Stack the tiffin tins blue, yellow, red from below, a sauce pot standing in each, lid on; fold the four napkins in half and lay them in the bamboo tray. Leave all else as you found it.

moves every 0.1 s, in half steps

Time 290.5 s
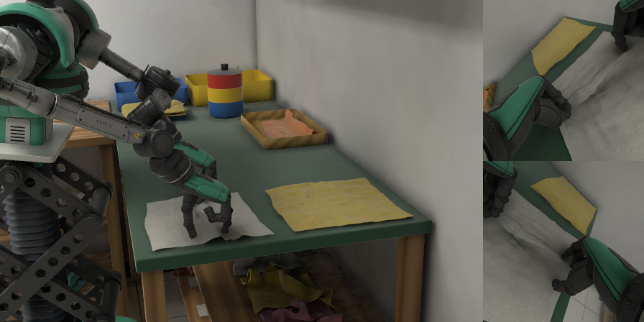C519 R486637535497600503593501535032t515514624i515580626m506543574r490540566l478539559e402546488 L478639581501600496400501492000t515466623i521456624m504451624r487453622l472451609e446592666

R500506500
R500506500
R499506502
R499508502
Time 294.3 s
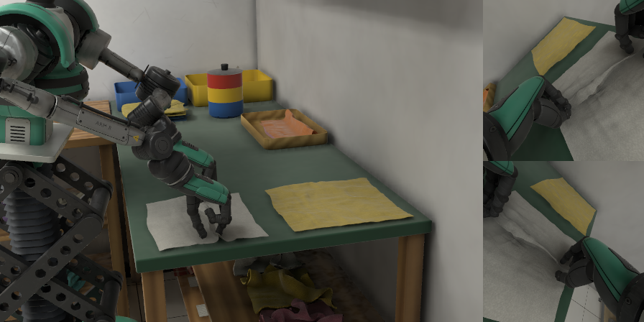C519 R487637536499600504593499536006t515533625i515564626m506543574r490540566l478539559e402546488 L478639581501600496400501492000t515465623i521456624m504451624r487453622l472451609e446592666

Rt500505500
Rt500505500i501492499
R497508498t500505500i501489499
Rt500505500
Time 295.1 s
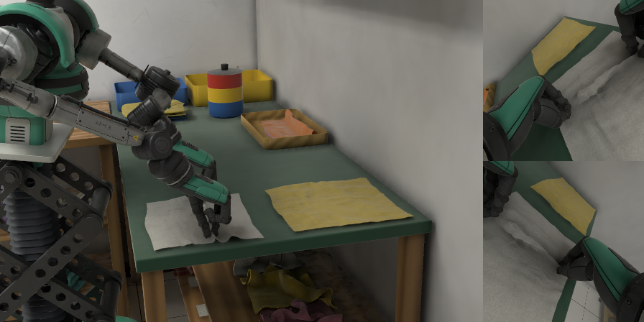C519 R487637536499600503593499536000t515542626i516556627m506543574r490540566l478539559e402546488 L478639581501600496400501492000t515465623i521456624m504451624r487453622l472451609e446592666

Rt501506497i502489497m500500499r500500499
R498506499t501512496i503483495m500500497r500500497l501501498
Rt501514496i503482494l501501497
Rm500500497r500500497
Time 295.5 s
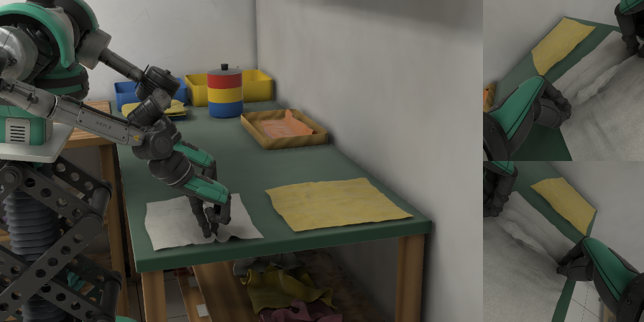C519 R487637536499600503593500535000t516543625i518555627m506543572r490540564l479539557e402546488 L478639581501600496400501492000t515465623i521456624m504451624r487453622l472451609e446592666

Rm500500497r500500497l501500497
Rm500500497r500500497
Rm500500497r500500497l500500498
Rm500500497r500500497l500500498
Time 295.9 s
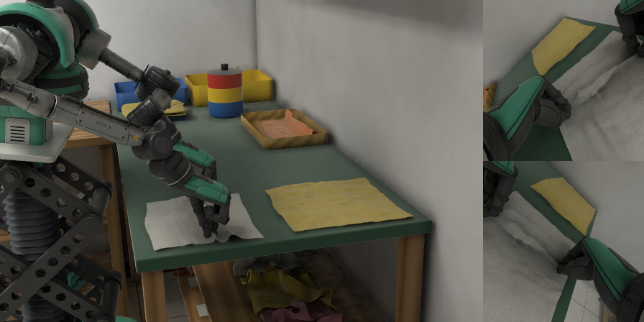C519 R487637536499600503593500536000t515543626i518556627m506544568r490540560l479540554e402546488 L478639581501600496400501492000t515465623i521456624m504451624r487453622l472451609e446592666

Rm500500497l500500498
Rm500500497r500501497l500501498
Rm500500497
Rm500501498l500501499
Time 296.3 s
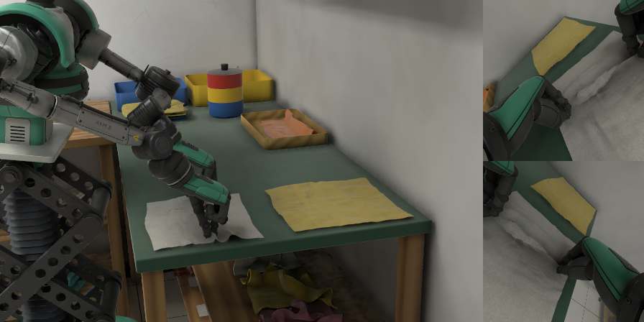C519 R487637536499600503593500536000t515543626i518556627m506544564r490541557l479541552e402546488 L478639581501600496400501492000t515465623i521456624m504451624r487453622l472451609e446592666

Rm500501498r499501499l500501499
Rm500501499
Rr499501499l500501499
Rr500502499
R498504499 L499504502
R498502499 L499502502
R498498499 L499498502
R498496499 L499496502
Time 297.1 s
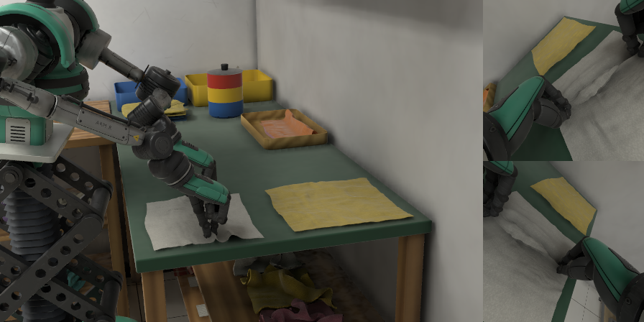C519 R487637536498600503593500535000t515543626i518555627m506545563r490543556l478542551e402546488 L478638581501600496400501492000t515465623i521456624m504451624r487453622l472451609e446592666

R500494500 L500494500
R500492500t501514495 L500492500t501494499
R500490500 L500490500
R500490500 L500490500
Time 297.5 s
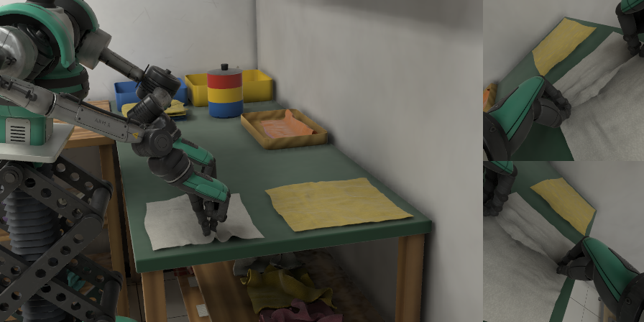C519 R487636535499600503593500535000t515542626i518555627m506545563r490543556l478542551e401545488 L478637581501600496400501492000t515464623i521455624m504451625r487453622l472451609e446592666

R499490502 L500490500m500502499
R499490502 L500488500
R500488500 L500488500t501494498
R500488500 L500490500
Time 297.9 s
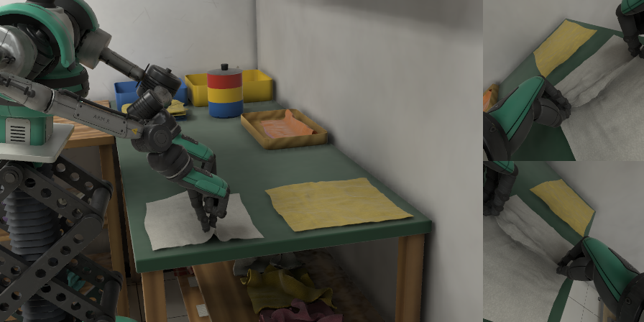C519 R486634535499600503594500535000t515542626i518554627m506545563r490543556l478542551e400545488 L478635581501600496400501492000t515464623i521455624m504451624r487453622l472451609e447591666

R500492500 L500492500
R500496500
hold
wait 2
R500498500 L499498502
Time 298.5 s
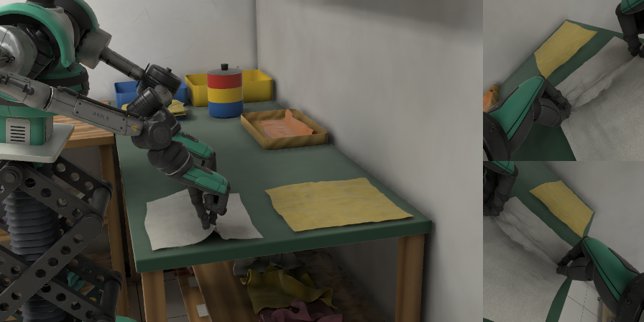C519 R487632535499600503593500535000t515542626i518554627m506545563r490543556l478542551e400544488 L478634581501600496400501492000t515463623i521455624m504451625r487453622l472451609e447591666

R500494500 L499494502
R500490500 L500490500
R499488502 L500488500
R499486502 L500486500
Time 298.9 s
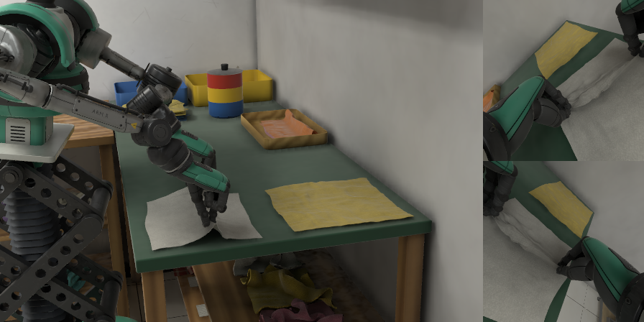C519 R487631535499600503594500535000t515542626i518554627m506545563r490543556l478542551e399543488 L478632581501600496400501492000t515463623i521455624m504451625r487453622l472451609e447591666

R500486500 L500486500
R500486500 L500484500e510486500
R500484500 L500484500e512480501
R500484500 L500486500e512478501
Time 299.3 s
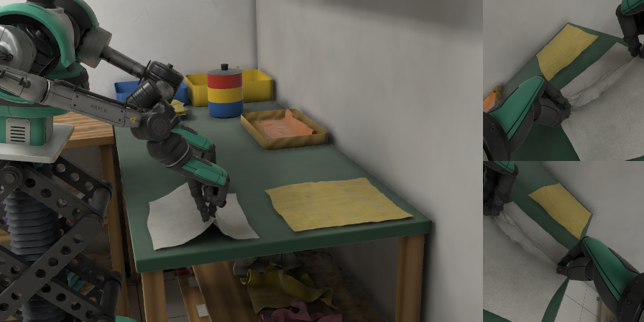C519 R487628535499600503593500535000t515542626i518554627m506545563r490543556l478542551e398542488 L478629581501600496400501492000t515463623i521455624m504451625r487453622l472451609e449588666

R500484500 L500486500e510480500
R499488502 L497488500e507486500
R500490500 L499488502
R500494500 L500494500
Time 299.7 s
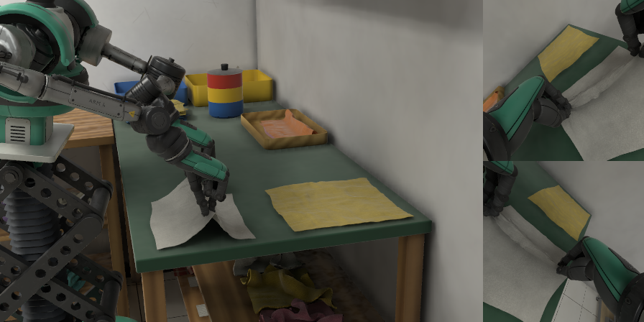C519 R486625535499600503594500535000t515542626i518554627m506545563r490543556l478542551e397541488 L478626581501600496400501492000t515463623i521455624m504451625r487453622l472451609e450585666

L500498500
hold
hold
R500492500 L500492500
R500484500501500498500 L500484500501500498500
